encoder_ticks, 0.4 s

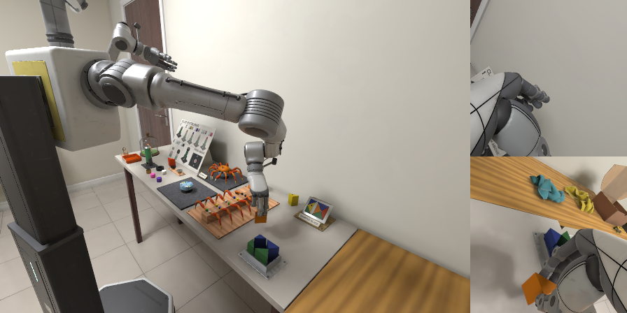R joints 31 79 -63 91 -109 94 -12, 367 -549 80, 0 -1 -100, -82 -57 0, 20, tips 16 32 134, 26 67 136, 7 69 135, -11 47 60. L joints 69 53 -18 126 -123 90 -39, 573 70 633, 45 -84 -29, -79 -53 31, 104, tips 9 10 133, 25 -112 135, 6 -113 135, -11 -113 131. Torso joints 860. Base. Camera -318 -827 570, 81 47 -35, 51 -86 2
2400,2942,1337,3085,811,3114,1915,20,16,32,134,26,67,136,7,69,135,-11,47,60,2829,2656,1838,3478,647,3073,1599,104,9,10,133,25,-112,135,6,-113,135,-11,-113,131,860,0,0,2048

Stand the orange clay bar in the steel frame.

2300,3022,1415,2994,1111,3097,2151,5,16,43,131,25,62,134,6,65,134,-11,46,60,2829,2655,1837,3477,647,3073,1598,104,9,10,133,25,-112,135,6,-113,135,-11,-113,131,860,0,0,2048
